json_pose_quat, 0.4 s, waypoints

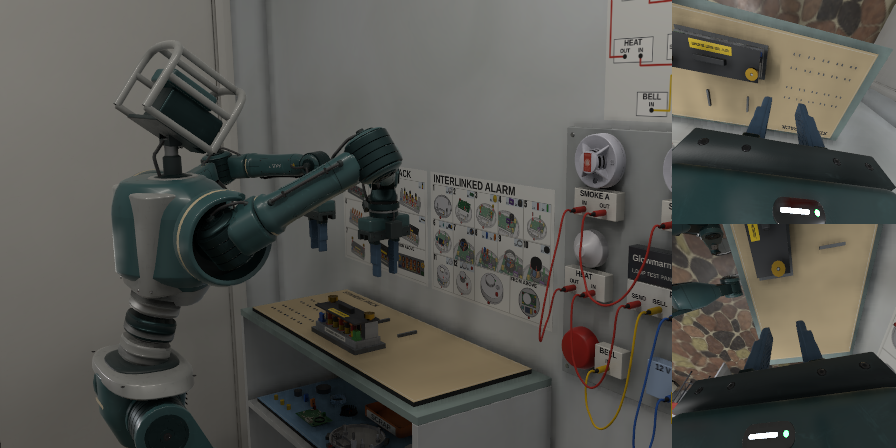R 447 -149 217, 0 0 -100, 100 8 0, 34. L 450 163 217, 0 0 -100, 3 100 0, 34. Base. Camera -473 -1561 646, 48 85 -19, 87 -50 -3
{"right": {"position": [0.447, -0.149, 0.217], "rotation": [0.000, 0.677, 0.736, -0.003], "gripper": 0.034}, "left": {"position": [0.450, 0.163, 0.217], "rotation": [0.001, 0.016, 1.000, 0.000], "gripper": 0.034}, "base": [0.000, 0.000, 0.000]}

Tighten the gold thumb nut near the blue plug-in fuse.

{"right": {"position": [0.448, -0.153, 0.212], "rotation": [0.002, 0.677, 0.736, -0.005]}, "left": {"position": [0.450, 0.167, 0.212], "rotation": [0.000, 0.016, 1.000, 0.002]}}
